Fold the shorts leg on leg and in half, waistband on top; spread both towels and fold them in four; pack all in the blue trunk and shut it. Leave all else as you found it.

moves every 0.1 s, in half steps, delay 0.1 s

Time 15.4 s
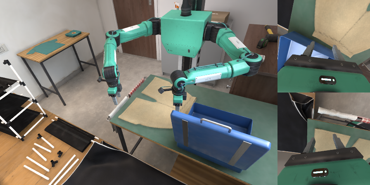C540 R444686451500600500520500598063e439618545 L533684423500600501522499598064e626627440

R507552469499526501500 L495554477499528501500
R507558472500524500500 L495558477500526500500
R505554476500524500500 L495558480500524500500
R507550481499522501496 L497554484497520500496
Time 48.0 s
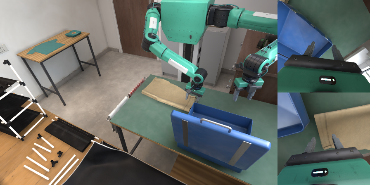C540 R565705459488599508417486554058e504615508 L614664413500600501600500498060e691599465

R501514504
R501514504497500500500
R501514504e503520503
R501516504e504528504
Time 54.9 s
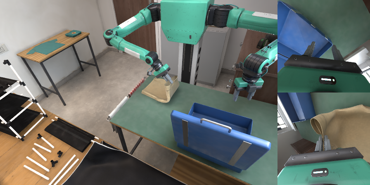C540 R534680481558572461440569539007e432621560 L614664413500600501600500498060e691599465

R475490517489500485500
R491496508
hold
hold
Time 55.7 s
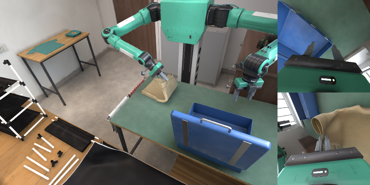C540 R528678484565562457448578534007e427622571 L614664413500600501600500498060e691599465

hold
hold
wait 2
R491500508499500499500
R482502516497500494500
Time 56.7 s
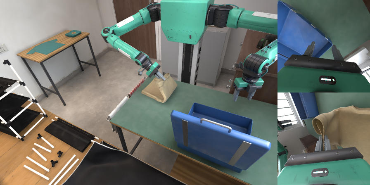C540 R523679488568558456451581532007e425623579 L614664413500600501600500498060e691599465

R459518538493500490500
R460518536493500490500
R460522533e500524559
R462526532497500497500e499514550
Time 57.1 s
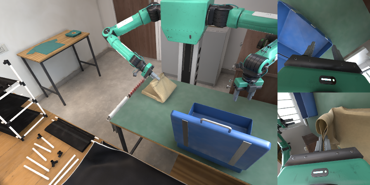C540 R514683496572551453457586528007e424630595 L614663413500600501600500498060e691599465

R463530531e503518545
R464534532e505518544
R467534530
R470534527
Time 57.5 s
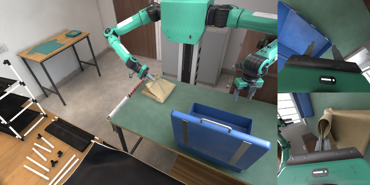C540 R506689502573550453459587527007e424633606 L614663413500600501600500498060e691599465

R478528520
R484520515
R491510508
R498502504
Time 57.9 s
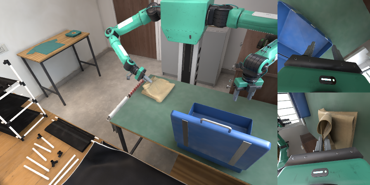C540 R501696506573549453459587527006e425635611 L614663413500600500600500498060e691599465

hold
hold
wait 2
R503498500
hold
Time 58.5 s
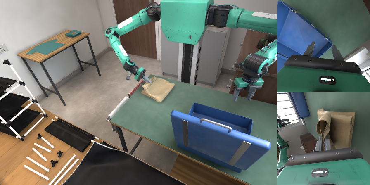C540 R501696506573550453459587527006e425635612 L614663413500600500600500498060e691599465

hold
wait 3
R496504501501500501500
R491510502503500503500
R488516505503500506500
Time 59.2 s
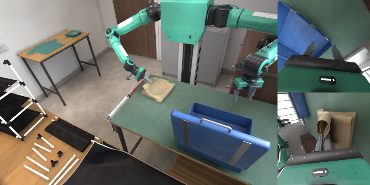C540 R501697506573550453458587528006e425635611 L614663413500600500600500498060e691599465

R486520505504500507500
R484520503505500509500
R484520503505500509500
R486522505505500509500
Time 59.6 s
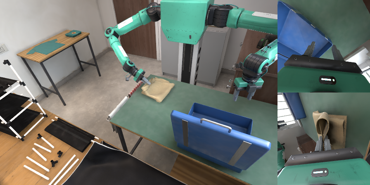C540 R498701507570555455454583530006e425634610 L614663413500600500600500498060e691599465

R486520505504500507500
R487516504504500507500
R491512502
R496506501503502503500
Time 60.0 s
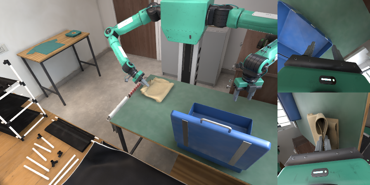C540 R495705507567561457449579533006e424634609 L614663413500600500600500498060e691599465

hold
R500498503500500500500
hold
hold
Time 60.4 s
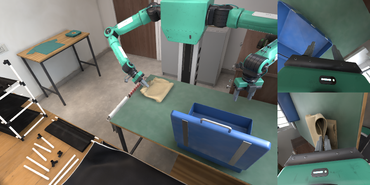C540 R494706507566562457449579534006e424634608 L614663413500600500600500498060e691599465

hold
R501498501
R503498500500500500510
R503494500
R503492500499500501510
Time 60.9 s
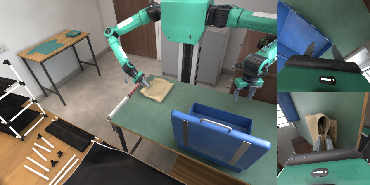C540 R494706507566562457449579534017e424634608 L614663413500600500600500498060e691599465

R501490501
R500490503500500500504
R496488504501500501500
R491486508501500504504
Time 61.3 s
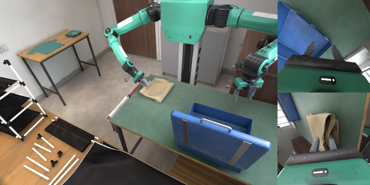C540 R495704507566562457448578534031e424633608 L614663413500600500600500498060e691599465

R485484511504498507500e492474500
R481480515505500506504
R478476515504500507500
R481476515505500509503
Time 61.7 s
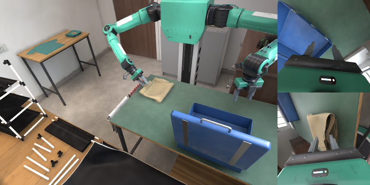C540 R491701509563566459445575536039e422628609 L614664413500600501600500498060e691599465

R488474511509500513500
R492474510513500520503
R498472510519498526500
R500468508521498532503
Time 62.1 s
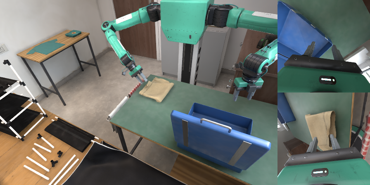C540 R488696511554576464436565542045e421621610 L614663413500600500600500498060e691599465

R502462509522500534500
R502460509522500534500
R504464507518500529500
R505468506515500522500
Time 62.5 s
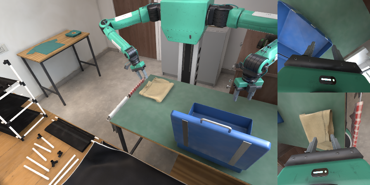C540 R488688513533592478423540550048e419614601 L614664413500600500600500498060e691599465

R504480504509500513500e500482467
R500494503504500504503e499488484
R500500503500500500500
hold
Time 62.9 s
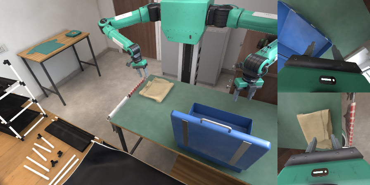C540 R489685513525595483420530552051e419611594 L614664413500600501600500498060e691599465

hold
hold
R494498505 L492498510500502500500
R485498511 L485498516
R477498516 L476498524500504500500
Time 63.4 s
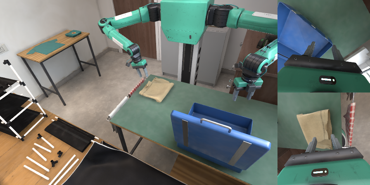C540 R488685514526595483420531552051e419611595 L613664414500600501600500497060e691599465

R469500520 L469498531499506501500
R462500521 L461500538500506503500
R455500525 L454500542501506501500
R449502527500502500500 L448502547501508501500
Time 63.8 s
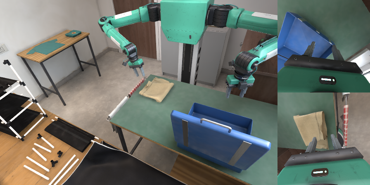C540 R481685517526595483420531552051e419610602 L606664420499600501600501494060e689600464

R443504530 L442504552500510503500
R439504531 L441504557501510504500e471500477
R439502531 L439506558501510504500e467498476
R439504528500502500500 L439508558500510503500
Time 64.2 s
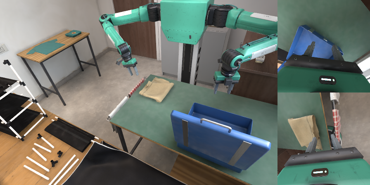C540 R469686524526595482421531553051e419608614 L594665431498600501599503486060e684600460

R439506525 L439510558501510501503
R442506525 L442510555503510503500
R441506524 L441512557501510504500
R445506523 L444512554500510503500
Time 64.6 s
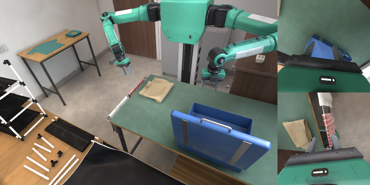C540 R456688529526595482421531553051e420607624 L581668444496600502598504479063e676601455

R444508521499502501500e505490523 L444514554501510501500e446506470
R442510520 L444516554503510503500e449506473
R444512518500502503500 L445516553501510504500e446510476
R442518520 L446518554501510504500
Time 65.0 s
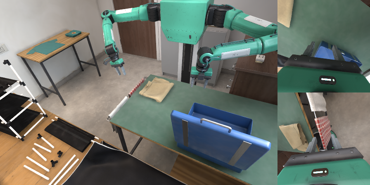C540 R443690533525595481422531554051e421605630 L568671455495600503596506472063e665603449

R441524516503502503500 L448516553501510504500
R440532511501502504500 L449518551500510503500
R441538510501502504500 L449520551500512503500
R444542510501502504500 L449520549501512504500
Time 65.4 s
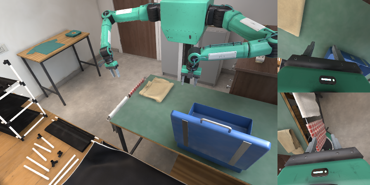C540 R430696536523596482422529555051e422606631 L557675466493600504593508465063e653607445

R447546507501502504500 L451522550501510504500
R454548506 L452528549501508504500e435520491
R462550505501502504500 L452532549501510504500e437520493
R470550503 L454540547501510504500
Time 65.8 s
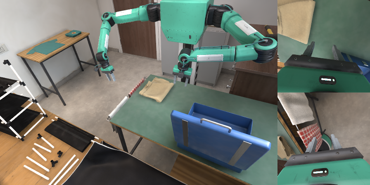C540 R419707537521596483422527556051e421609628 L546681477491599506590511458063e639611442

R476550503 L455546546501510504500
R480550502497500503500 L458548543501510504500
R483554502 L461548541501510504500
R489552502 L467546535501508504500
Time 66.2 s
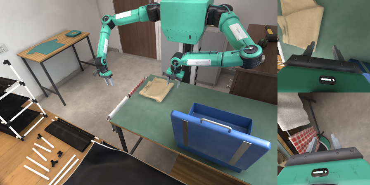C540 R414718538520596482422527556051e421613624 L536691487489599508586513451063e626618442

R493546501500500503500 L472542531501506504500
R496538501 L477536529501506504500
R499534501e501516480 L480530523
R499526499499502501500e501512483 L486522518500504503500
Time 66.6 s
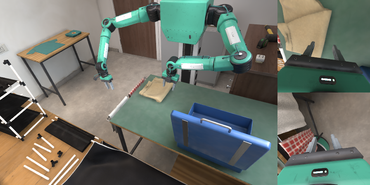C540 R412728538519597482422526556051e421618620 L530700493487599509583516447063e618625444

R501518499e499508484 L489514512
R501508501 L497508506
R501500501
hold
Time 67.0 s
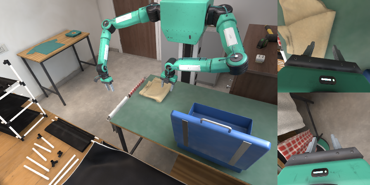C540 R411732538519596481422526557051e421620617 L527703495486599509583517446063e614628445

hold
L501498501
hold
R503498500 L503498500
R504496499 L506498500
hold
L503500500
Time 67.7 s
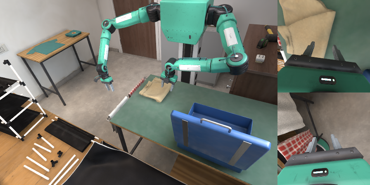C540 R412732538519596481422526557051e421620617 L528703495486599509582517446063e615628445

hold
hold
L501504501
L501510501
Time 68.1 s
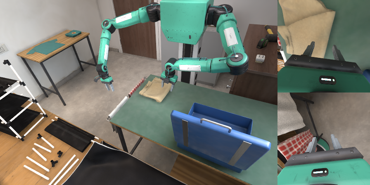C540 R412732538519596481422526557051e421620617 L528703495486599509582517446063e615628445

L500514500
L500516500
L500520500
L501520501501500501500
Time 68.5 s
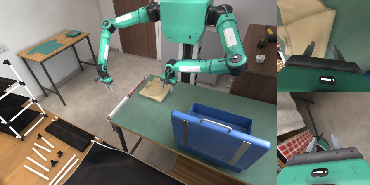C540 R412732538519596481422526557051e421620617 L527706495486599509582517446063e614630446

L501516501
L501512499
hold
hold
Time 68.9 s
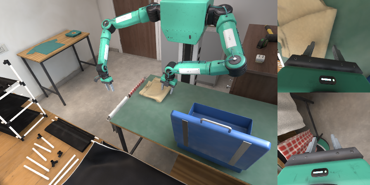C540 R412732538519596481422526557051e421620617 L527710495486598510582517446063e614632446

L501498501
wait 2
L503502500
L501504501
L501504501
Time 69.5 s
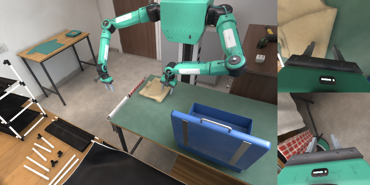C540 R412732538519596481422526557051e421620617 L527710495486598510582517446063e614633446

L501504501
L501506501
L501506501
L501504501
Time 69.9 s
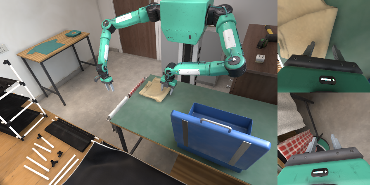C540 R412732538519596481422526557051e421620617 L527712495486598510582517446063e614633447

L501504501
hold
hold
hold
L500504503500502503494
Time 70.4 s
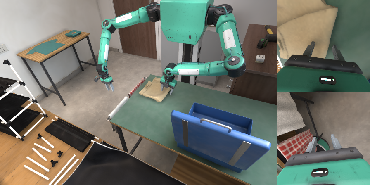C540 R412732538519596481422526557051e421620617 L526712495486599509582517446063e613634447

L498504504
L497504506501500501492
L493504507
L493502507501500501492
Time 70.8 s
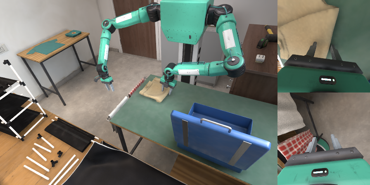C540 R412732538519596481422526557051e421620617 L526712495486599509582517446050e613634447

L491502508
L494500505500500500490
L494502505500500500490
L494504505500500500493
